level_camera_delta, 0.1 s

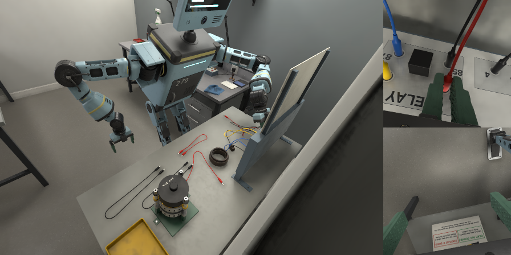R -351 847 747, 1 100 2, 72 -2 70, 110. L 483 649 749, 38 83 -40, 72 1 69, 11. Base. Camera 1563, 6 66 75, 100 -9 0

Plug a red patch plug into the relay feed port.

R501500499500500500500 L506499496498500498489 B500500500
